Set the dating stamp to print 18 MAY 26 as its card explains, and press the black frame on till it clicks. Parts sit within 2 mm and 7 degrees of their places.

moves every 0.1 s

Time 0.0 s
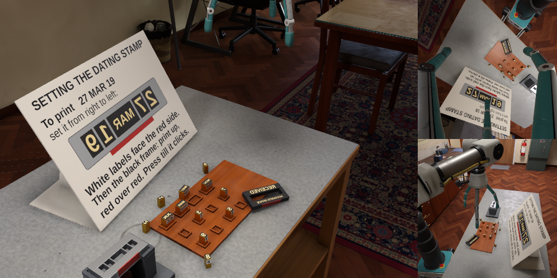C533 R520574466500600501455501411175t500404700i583548700m417548700e597515508

R501499498
B500505500
B500518500
B500535500
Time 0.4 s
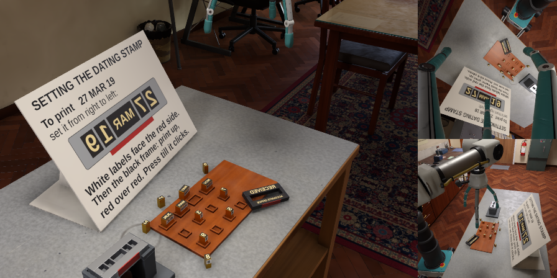C533 R520574465500600500455500411175t500404700i583548700m417548700e596515506

B500547499
R495497489 B500549499
B500540500
B500523500
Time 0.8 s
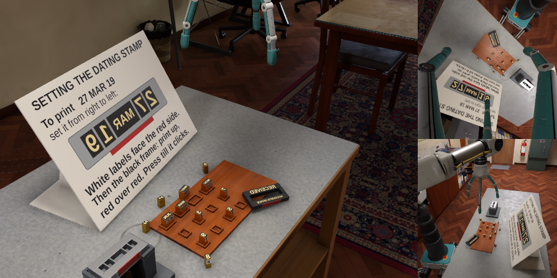C533 R509573443501600502455502411175t500404700i583548700m417548700e586514488

hold
hold
hold
hold
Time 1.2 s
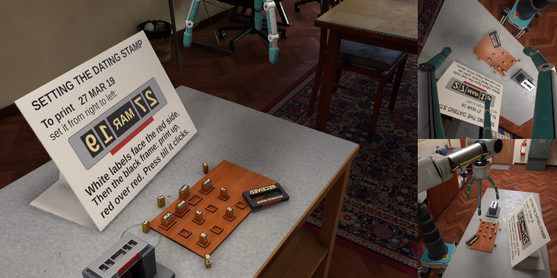C533 R511574447500600500455500411175t500404700i583548700m417548700e589515489

hold
hold
R495502491501497500500t500503500i498499500m502499500 B500500500
R493508493500492500500t500508500i493496500m507496500
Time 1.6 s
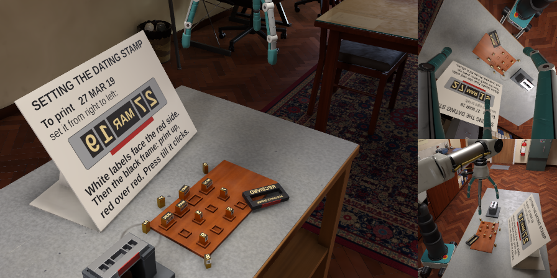C533 R510574446500600501456501410175t500406700i582547700m418547700e587515488

R489516494500484500500t500512500i490494500m510494500
R485522493500476500500t500511500i490494500m510494500
R478528488500467500500t500511500i491495500m509495500
R473533485500461501500t500511500i490495500m510495500
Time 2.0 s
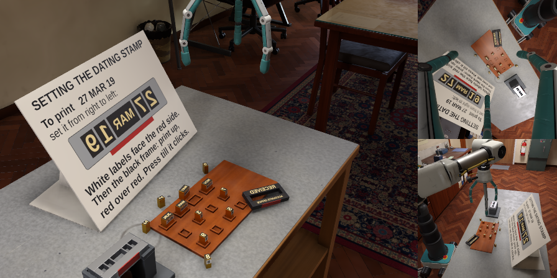C533 R505581444500600500480500402146t500421700i569540700m431540700e582518488

R470538483500456501500t500511500i491495500m509495500
R469540483500455501500t500511500i491494500m509494500
R468541483500454501500t500511500i491494500m509494500
R468542483501454501500t500511500i490494500m510494500e470520487
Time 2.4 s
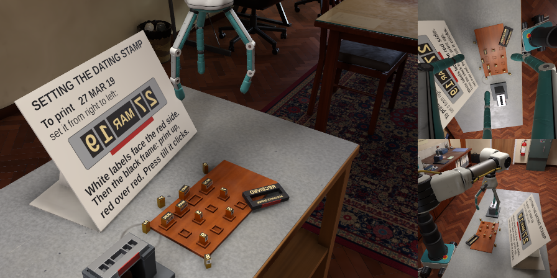C533 R495594440500600500528500404117t500436700i557532700m443532700e573524485

R468544483501454501500t500511500i490495500m510495500
R469546483501454501500t500511500i490495500m510495500
R470548483500454501500t500511500i490494500m510494500
R470549484500455501500t500512500i490494500m510494500
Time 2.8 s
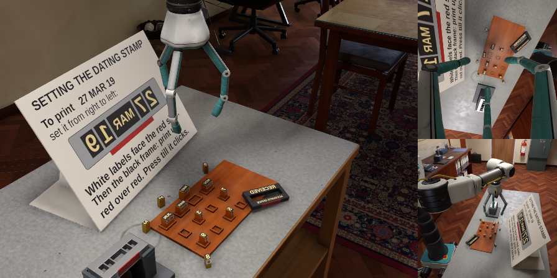C533 R485608435500600500570500429088t500450700i544525700m456525700e563531480

R471551484500455501500t500512500i490494500m510494500
R472553485500456501500t500512500i490494500m510494500
R475555486500458501500t500512500i489494500m511494500
R477557488500460502500t500512500i489494500m511494500
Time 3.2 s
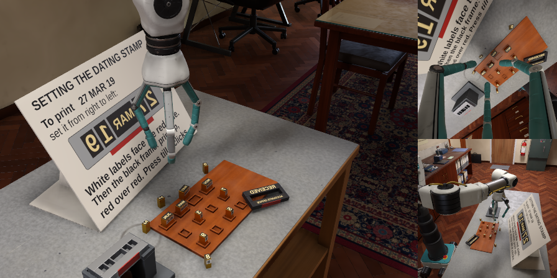C533 R476625431501600500595499468058t500466700i531518700m469518700e554540474

R482555489500465502500t500513500i489494500m511494500
R486552491500470501500t500506500i489494500m511494500
R491546494500478501500t500506500i495497500m505497500
R494540496500485501500i495497500m505497500
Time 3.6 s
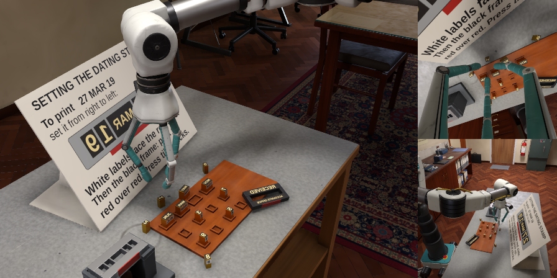C533 R472639429500600500600500496035t500476700i520512700m480512700e550550469

R497531497500491501500t500511497i489494496m511494496
R499523498t500501500i498499500m502499500
R500514499
hold
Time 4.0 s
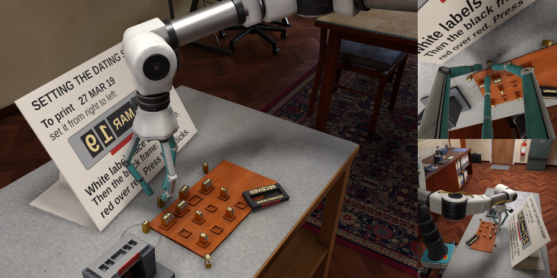C533 R471649428500600500600500504028t500479700i517510700m483510700e549554468

Rt500499500
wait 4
R501498498
R501497498
hold
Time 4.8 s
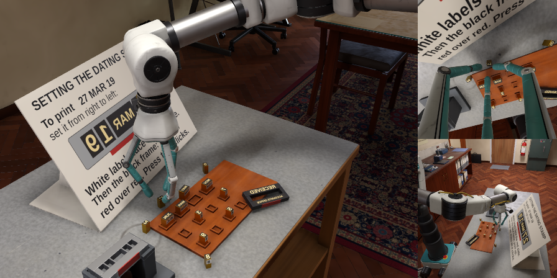C533 R471649428499600500600501504029t500479699i518511700m482511700e549555468

hold
hold
hold
R502500501
R502501504
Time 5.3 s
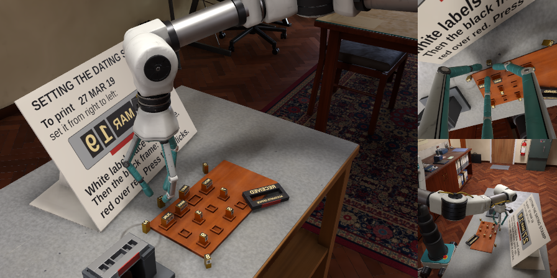C533 R471649428499600500600501504029t500479699i518511700m482511700e549555468

R503504504
R502507502
R501510500
R500511499t500502500i498499500m502499500
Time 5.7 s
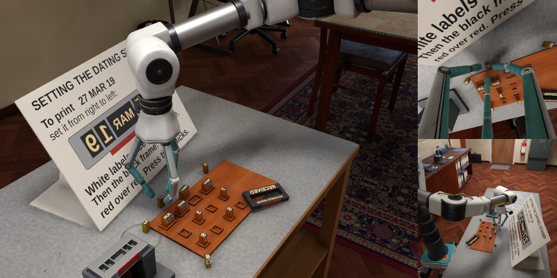C533 R472651430499600500600501504029t500479699i518511700m482511700e550556469

R500511499t500504499i495497498m505497498
R501510499t500502500i498499500m502499500
R501507499t500503499i496497499m504497499
R501505499t500499501i502501501m498501501
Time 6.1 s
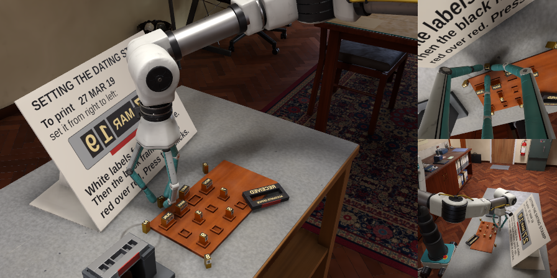C533 R472654430500600500600500504020t500483699i514508699m486508699e549558468

hold
hold
hold
Rt500506500i496497500m504497500
hold
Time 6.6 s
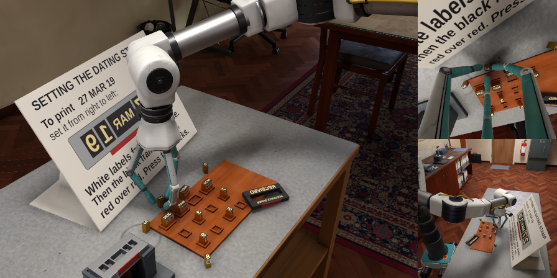C533 R472655430499600500600501504025t500481700i516509700m484509700e549558468

Rt500506500i495497500m505497500
Rt500501500i499500500m505498500
Rm505498500
Rm505498500
